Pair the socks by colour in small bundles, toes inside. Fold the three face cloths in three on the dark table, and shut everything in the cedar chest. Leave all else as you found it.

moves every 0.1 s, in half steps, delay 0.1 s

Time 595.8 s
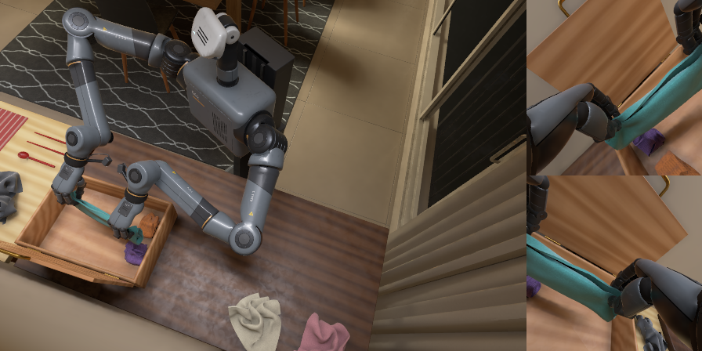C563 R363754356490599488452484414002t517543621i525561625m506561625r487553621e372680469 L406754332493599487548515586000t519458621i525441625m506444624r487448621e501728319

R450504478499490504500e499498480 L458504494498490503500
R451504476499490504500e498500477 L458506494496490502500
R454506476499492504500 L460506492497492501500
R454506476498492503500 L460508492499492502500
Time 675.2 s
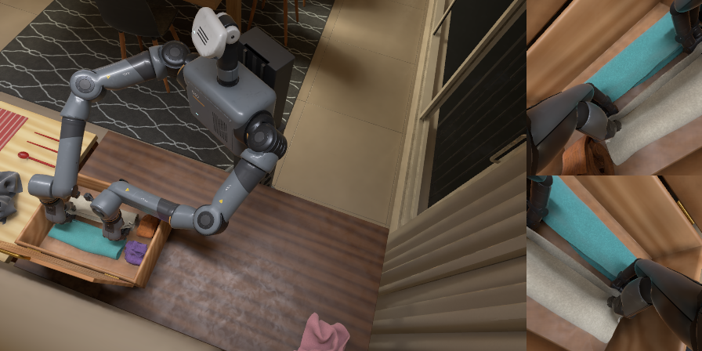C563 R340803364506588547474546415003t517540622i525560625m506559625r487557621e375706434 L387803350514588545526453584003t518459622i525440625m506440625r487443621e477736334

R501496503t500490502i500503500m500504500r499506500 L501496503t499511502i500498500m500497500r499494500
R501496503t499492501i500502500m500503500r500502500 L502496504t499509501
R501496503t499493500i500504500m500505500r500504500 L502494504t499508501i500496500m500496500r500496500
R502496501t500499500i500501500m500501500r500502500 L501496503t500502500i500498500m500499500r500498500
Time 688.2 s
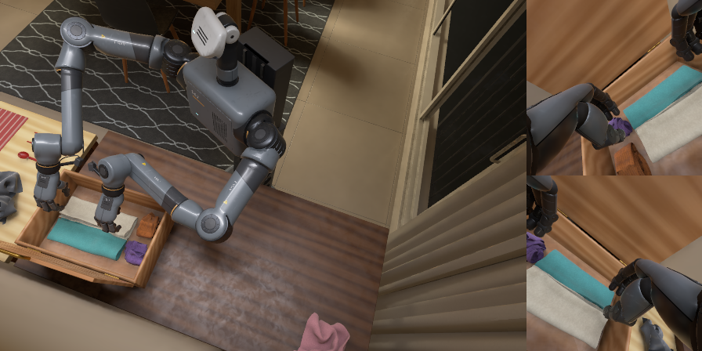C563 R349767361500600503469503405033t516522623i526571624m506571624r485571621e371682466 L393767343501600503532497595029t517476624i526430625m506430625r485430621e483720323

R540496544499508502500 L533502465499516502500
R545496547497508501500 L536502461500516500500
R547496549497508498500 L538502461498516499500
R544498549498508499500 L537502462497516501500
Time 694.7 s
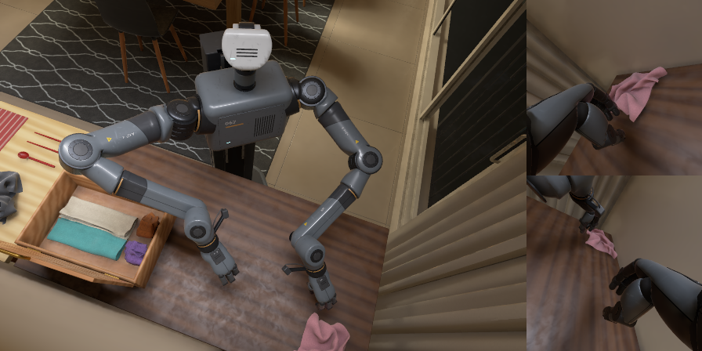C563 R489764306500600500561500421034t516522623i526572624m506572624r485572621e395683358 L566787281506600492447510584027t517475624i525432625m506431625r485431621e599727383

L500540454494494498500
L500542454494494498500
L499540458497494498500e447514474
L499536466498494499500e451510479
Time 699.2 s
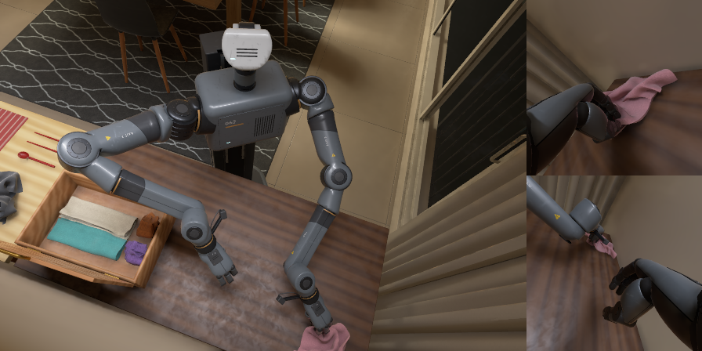C563 R488764306505600503558500419034t516522623i526572624m506572624r485572621e394683360 L567799264513597482443523579000t518457621i525440625m506441624r487446621e581732374

R494498498506506492500 L496444507
R494498498507506490500 L496444509
R494498498507508490500 L494446513500502500500
R494498498507508490500 L493444514
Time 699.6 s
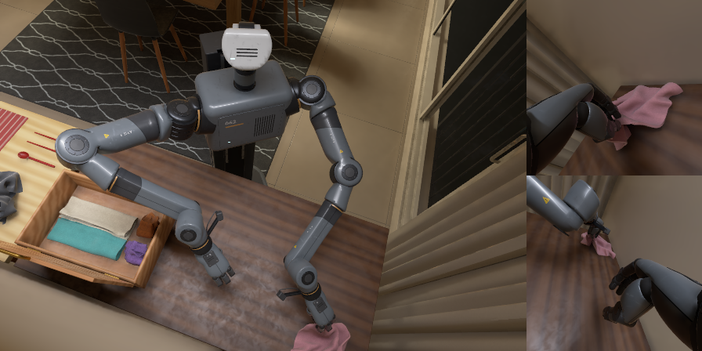C563 R486763306512599507554500416034t516522623i526572624m506572624r485572621e392683363 L566787266513597482443523579000t518457621i525440625m506441624r487447621e587727375

R495498497507506490500 L494444515
R495498497506506492500 L493446517498502499500e525474505
R495498497506508492500 L492448519e524472504
R495498497505508489500 L492448519
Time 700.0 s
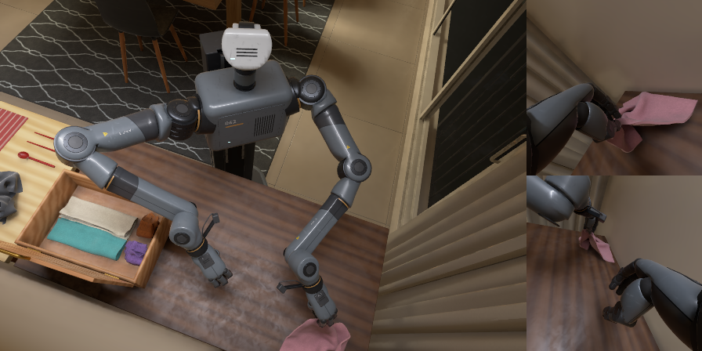C563 R486763305518598511550500414034t516522623i526572624m506572624r485572621e391683364 L565776269513597480444524579000t518457621i525440625m506441624r487447621e591723376

R495498497505506489500 L491446520500502500500
R496498499505506489500 L492446523499502497500
R496498499505508489500 L492446523
R496498499505508489500 L493448522498502499500
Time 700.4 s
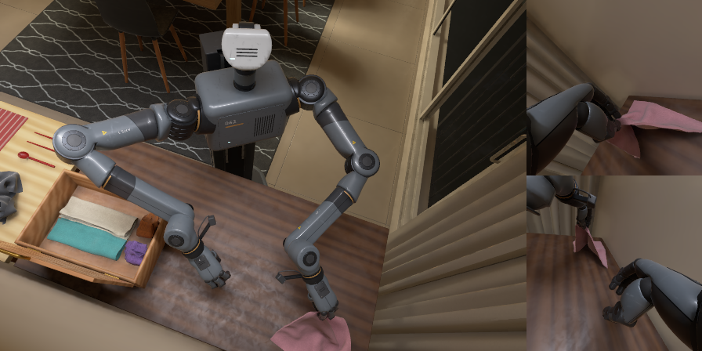C563 R485762304528595514545500411034t516522623i526572624m506572624r485572621e390684366 L563763274514597479445525580000t518457621i525440625m506441624r487447621e597718378

R497498498504508491500 L491448520m500509496
R497498498504508491500 L490448522e512474503
R497498498505508489500 L490448522500500500500e511472502
R497500501505508489500 L492448523498502499500
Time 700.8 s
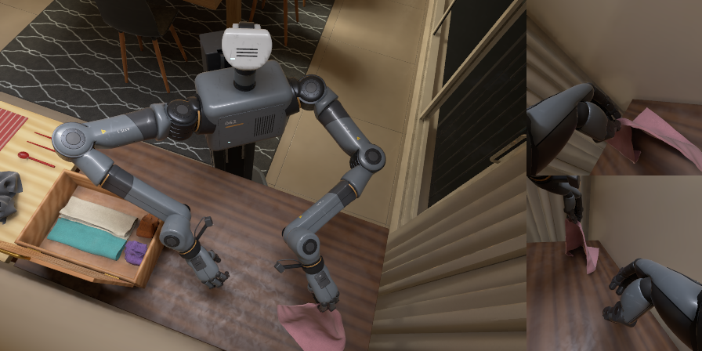C563 R484762304536592515539500408034t516522623i526572624m506572624r485572621e389684368 L561752279514597478446526580000t518457621i525440625m506441624r487447621e600713380

R497500501505508489500 L490450525
R497498501502508489500 L490452525499500497500
R497498501502508489500 L489450524
R497498501503510488500 L488450525498500499500
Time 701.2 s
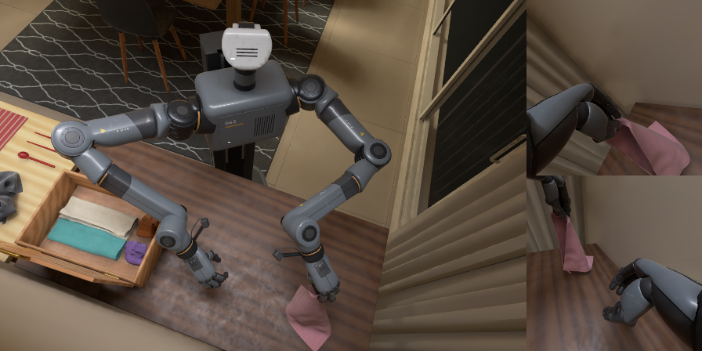C563 R484762304544588516534500406034t516522623i526572624m506572624r485572621e388685370 L559741284515596477447528580000t518457621i525440625m506441624r487447621e602709381

R498498499503510488500 L487448527e507478504
R497498501502510489500 L488450528e505474503
R497500501502508489500 L489450527498502499500e505474503
R497498501503508488500 L488452528
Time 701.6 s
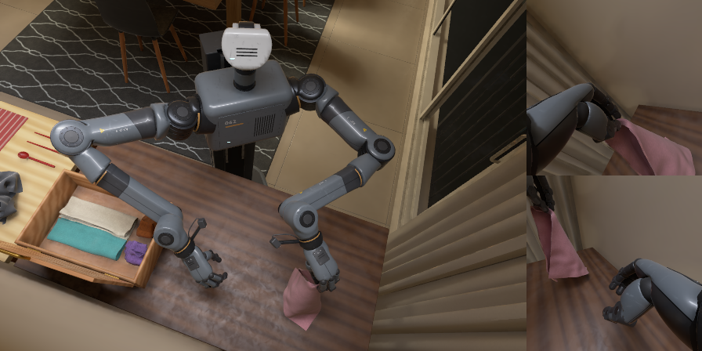C563 R484761304553584514526499404034t516522623i526572624m506572624r485572621e387685371 L556730290516596476447529580000t518457621i525440625m506441624r487447621e603704382

R497498501503510488500 L487452530
R497498501502510489500 L488454528499500497500
R499498502502508489500 L489460527
R500500500503506492500 L491468520
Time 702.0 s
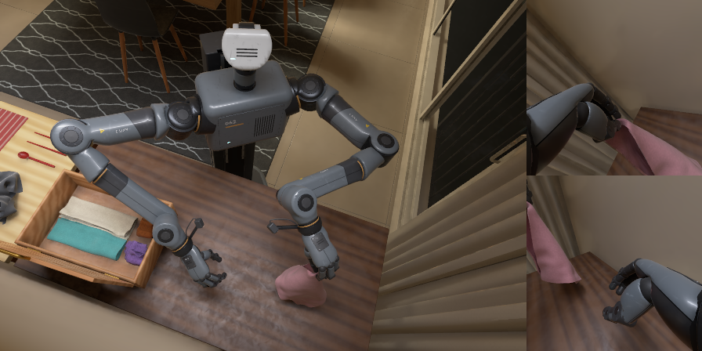C563 R484761304559579512521500402034t516522623i526572624m506572624r485572621e386686372 L553721295516595475448530580000t518457621i525440625m506441624r487447621e604702382

R500502500502504494500 L493478514500500500500
R500500500 L497488508
hold
hold
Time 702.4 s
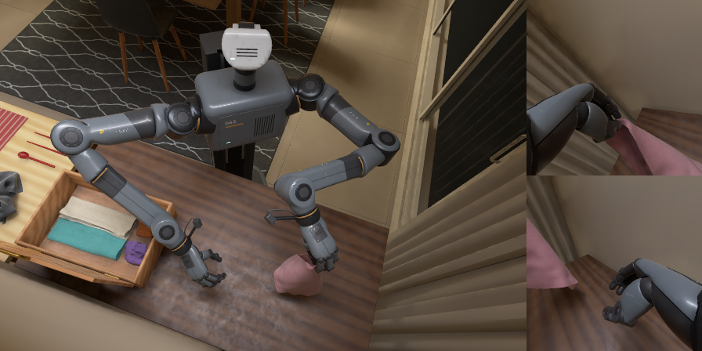C563 R484761304563577511517500401034t516522623i526572624m506572624r485572621e385687373 L552716299517595474448531580000t518457621i525440625m506441624r487447621e604700382

hold
hold
hold
hold
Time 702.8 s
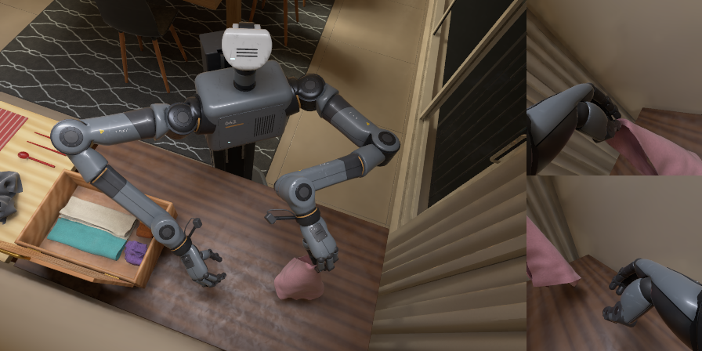C563 R484761304563577511517500402034t516522623i526572624m506572624r485572621e385687373 L552716299517595474448531580000t518457621i525440625m506441624r487447621e604700382

hold
hold
hold
hold
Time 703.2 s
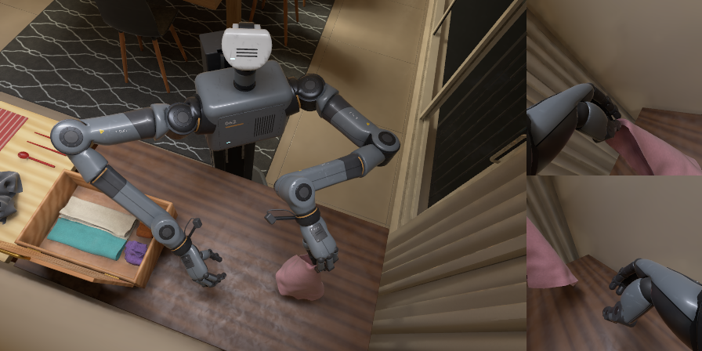C563 R484761304563577511517500402034t516522623i526572624m506572624r485572621e385687373 L552716299517595474448531580000t518457621i525440625m506441624r487447621e604700382

hold
hold
hold
hold
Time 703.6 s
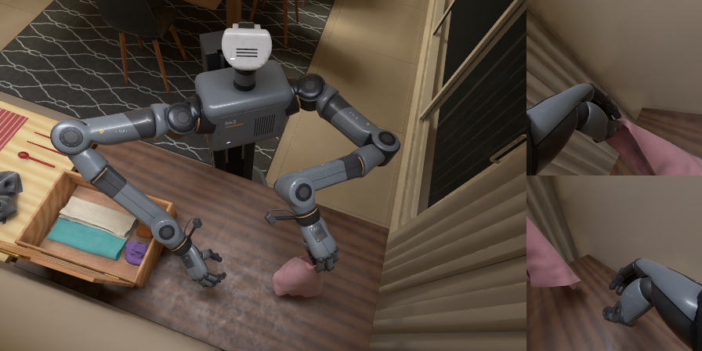C563 R484761304563577511517500402034t516522623i526572624m506572624r485572621e385687373 L552716299517595474448531580000t518457621i525440625m506441624r487447621e604700382

hold
hold
hold
hold
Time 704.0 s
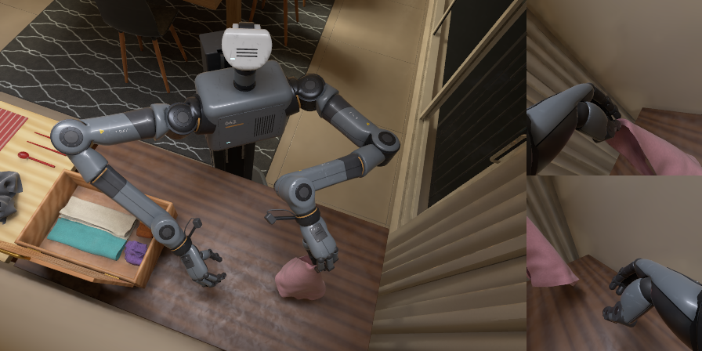C563 R484761304563577511517500402034t516522623i526572624m506572624r485572621e385687373 L552716299517595474448531580000t518457621i525440625m506441624r487447621e604700382

hold
hold
hold
hold
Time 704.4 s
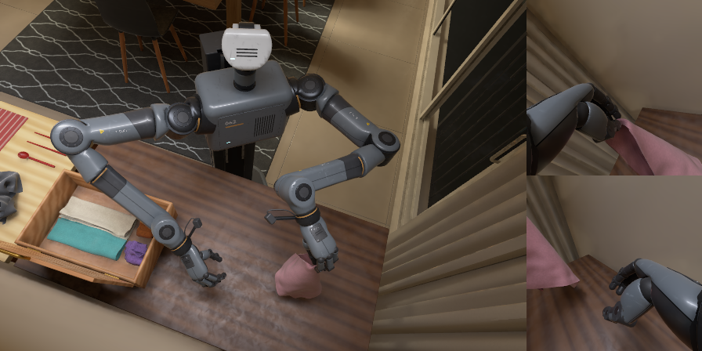C563 R484761304563577511517500402034t516522623i526572624m506572624r485572621e385687373 L552716299517595474448531580000t518457621i525440625m506441624r487447621e604700382

hold
hold
hold
hold
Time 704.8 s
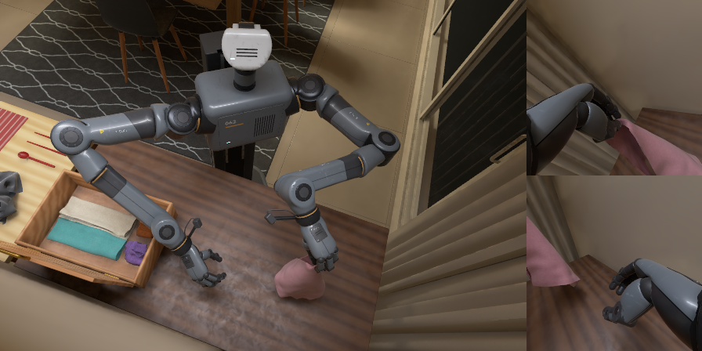C563 R484761304563577511517500402034t516522623i526572624m506572624r485572621e385687373 L552716299517595474448531580000t518457621i525440625m506441624r487447621e604700382

hold
hold
hold
hold
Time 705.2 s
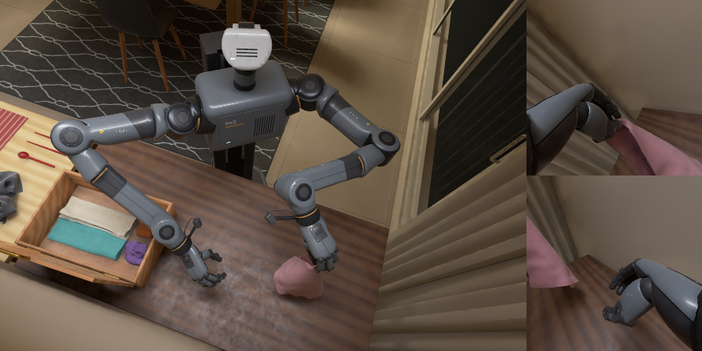C563 R484761304563577511517500402034t516522623i526572624m506572624r485572621e385687373 L552716299517595474448531580000t518457621i525440625m506441624r487447621e604700382

hold
hold
hold
hold
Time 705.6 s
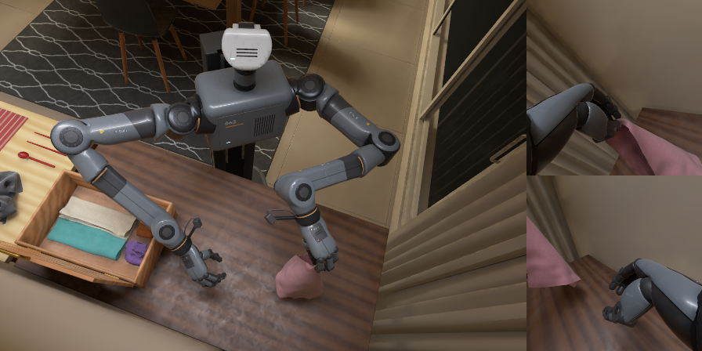C563 R484761304563577511517500402034t516522623i526572624m506572624r485572621e385687373 L552716299517595474448531580000t518457621i525440625m506441624r487447621e604700382

hold
hold
hold
hold
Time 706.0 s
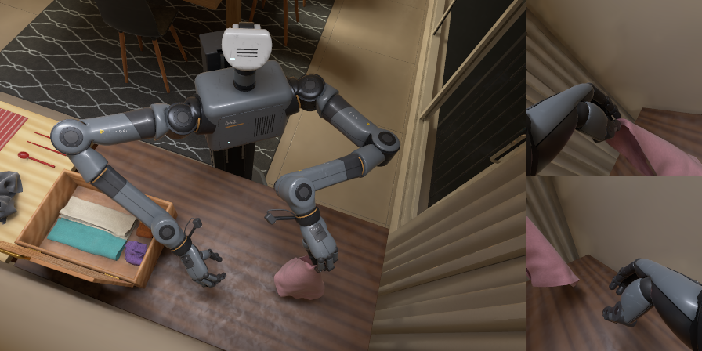C563 R484761304563577511517500402034t516522623i526572624m506572624r485572621e385687373 L552716299517595474448531580000t518457621i525440625m506441624r487447621e604700382

hold
hold
hold
hold
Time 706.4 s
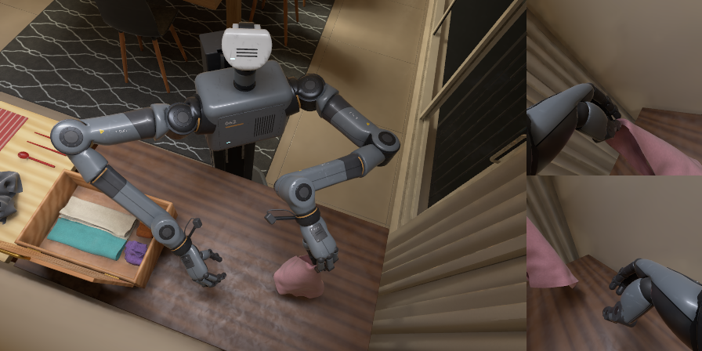C563 R484761304563577511517500402034t516522623i526572624m506572624r485572621e385687373 L552716299517595474448531580000t518457621i525440625m506441624r487447621e604700382

hold
hold
hold
hold
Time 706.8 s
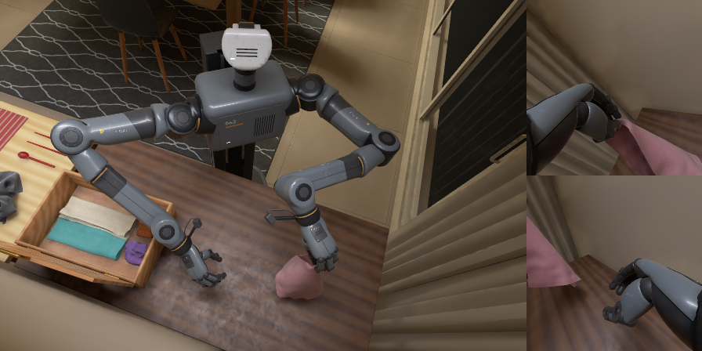C563 R484761304563577511517500402034t516522623i526572624m506572624r485572621e385687373 L552716299517595474448531580000t518457621i525440625m506441624r487447621e604700382

hold
hold
hold
hold
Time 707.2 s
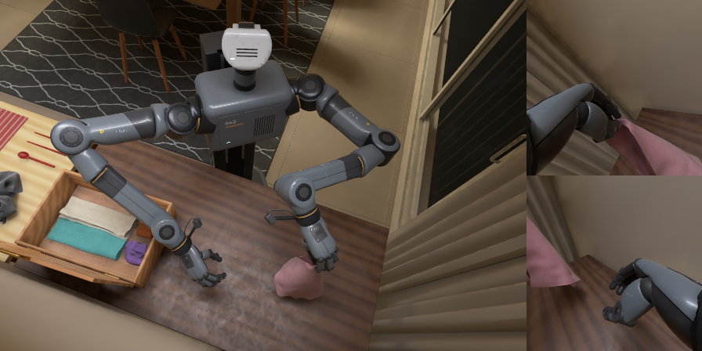C563 R484761304563577511517500402034t516522623i526572624m506572624r485572621e385687373 L552716299517595474448531580000t518457621i525440625m506441624r487447621e604700382

hold
hold
hold
hold
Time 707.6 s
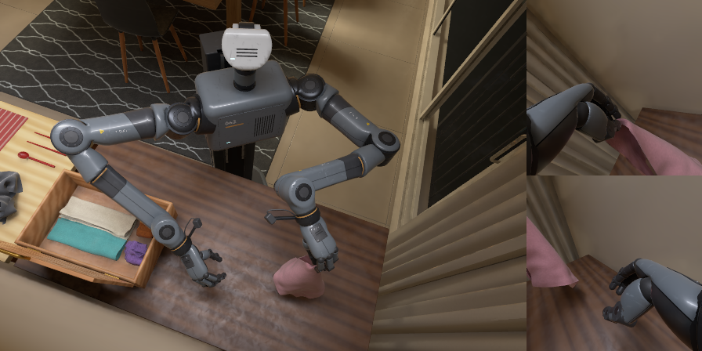C563 R484761304563577511517500402034t516522623i526572624m506572624r485572621e385687373 L552716299517595474448531580000t518457621i525440625m506441624r487447621e604700382

hold
hold
hold
hold
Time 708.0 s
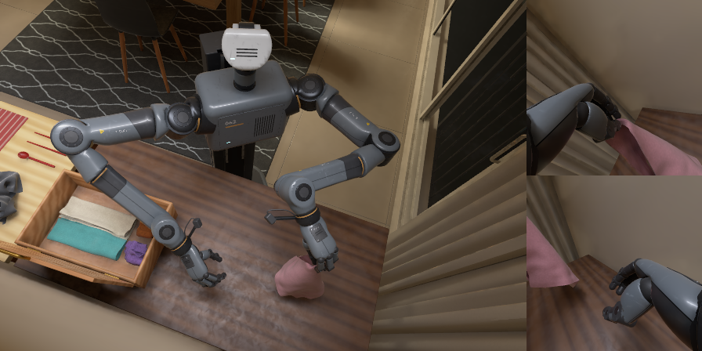C563 R484761304563577511517500402034t516522623i526572624m506572624r485572621e385687373 L552716299517595474448531580000t518457621i525440625m506441624r487447621e604700382

hold
hold
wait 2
L498498499500496500500
L494498498500492500500
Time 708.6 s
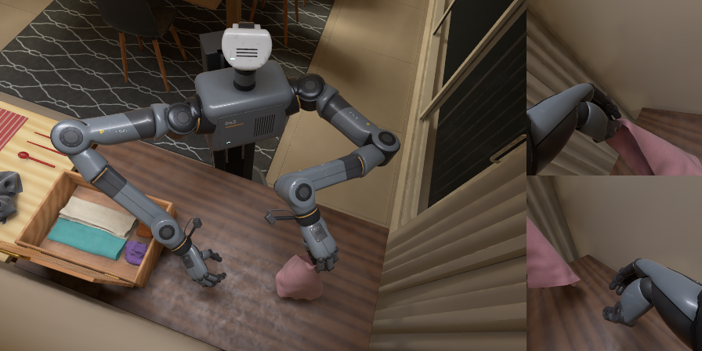C563 R484761304563577511517500402034t516522623i526572624m506572624r485572621e385687373 L552716299517595474448531580000t518457621i525440625m506441624r487447621e603700382

L491500496500488500500
R502500501499500502500 L487500494500482500500
R503500502 L487500494502480501500e468488476
R503500502499498504500 L489502495502478501500e472480481
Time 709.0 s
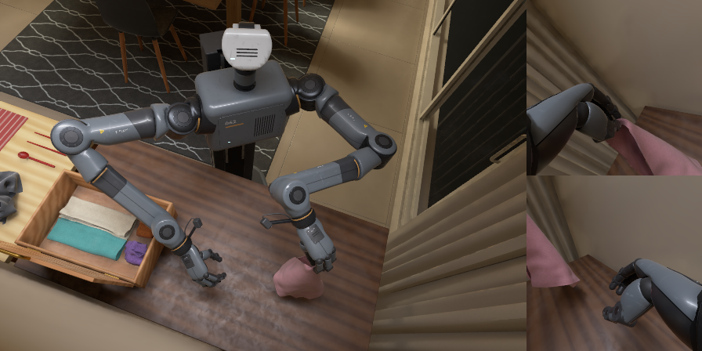C563 R484761304563577511517500402034t516522623i526572624m506572624r485572621e385687373 L550716298519595477440530574000t518457621i525440625m506441624r487447621e598699377

R503500502 L492504497502478501500e471470483
R505500503498498506500 L494504498503478502500e477470487
R507502504500498507500 L495502497504478505500e475470488
R507500504500498507500 L497504498504478505500e473468489
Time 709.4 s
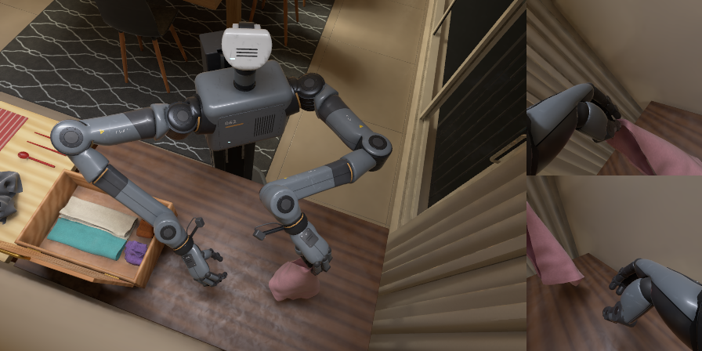C563 R485761305560579511519500402034t516522623i526572624m506572624r485572621e386687372 L548716297521596481429528565000t517457621i525440625m506441624r487447621e594694375

R507502504497500508500 L498506499504478505500e478470493
R508500506497500508500 L498504499502480504500e478472493
R508500506499498509500 L498506499502480504500e480476494
R510502507499498509500 L503510499504480505500e481474497
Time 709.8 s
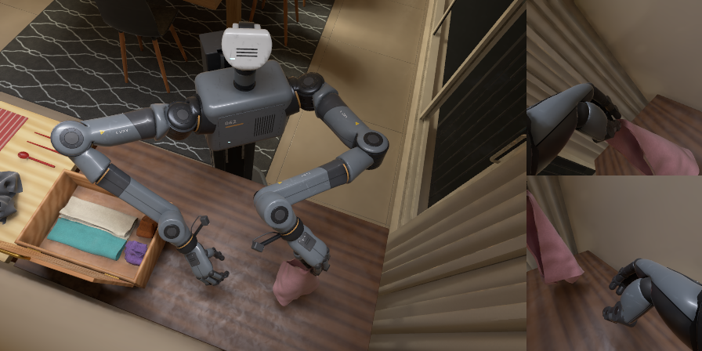C563 R486761306556582511519500402034t516522623i526572624m506572624r485572621e386686371 L548718297520597487418524553000t517457621i525440625m506441624r487447621e589688373

R512502508498498511500 L507514500504478508500i498520492e486474500
R515504510497496512500 L515520503503478509500e493484500
R518504512493496514500 L526530508505478511500t504476488e504486505
R523504516490498515500 L537540510505478511500m500510496r500501500e511478512
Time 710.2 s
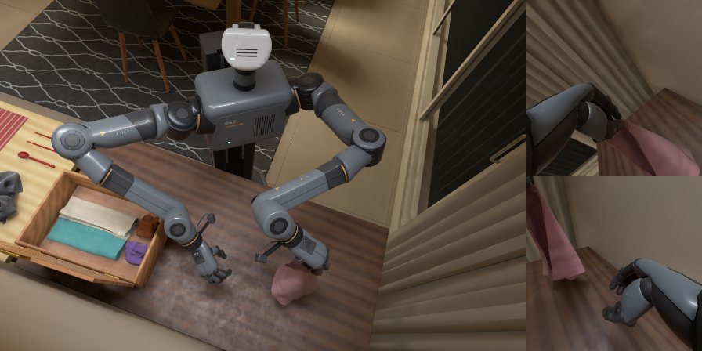C563 R488762307549587511521500402034t516522623i526572624m506572624r485572621e388686369 L549721297517598492410518539000t517457621i525441625m506441624r487447621e585683372

R525504517491498513500 L543544512504480512500e518476517
R525506517491498513500 L544544513504484512500i498520492e523478520
R523506516492498512500 L543540512504490512500e526482522
R522504515493498510500 L541538511502494511500e530496520
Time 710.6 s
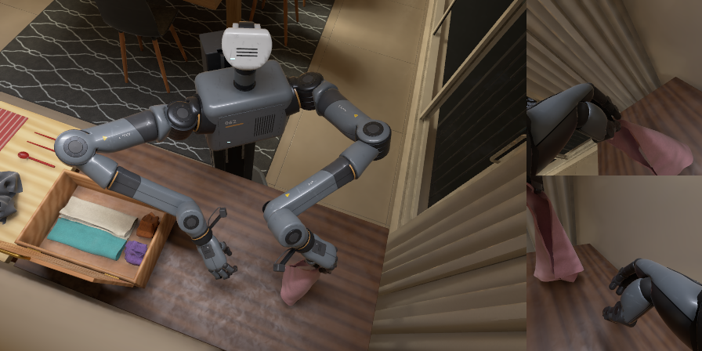C563 R493764311538592504524495403034t517522623i526572624m506572624r485572621e391688363 L558732300508600498403508525000t516458621i525441625m506442624r487448621e591678377

R518504512494498508500 L540536512503496509500t504475488e533508520
R517504514494498508500 L540536512503498509500
R519504515494498508500e521494476 L538534511503498509500
R518504512496500507500e525484474 L541534511502498511500i498520491r500501500
